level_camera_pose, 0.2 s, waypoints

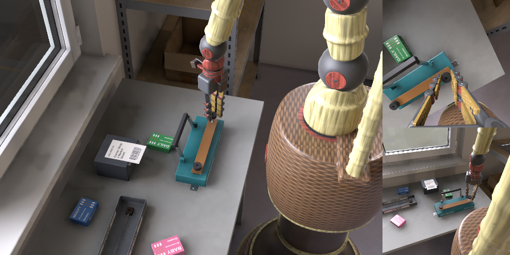R 56 1253 1261, 1 100 0, 70 -1 71, 26. Camera 2098, -1 72 69, 100 1 0
R514813565501600500570499571026

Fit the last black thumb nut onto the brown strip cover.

R514815565501600500570500572020
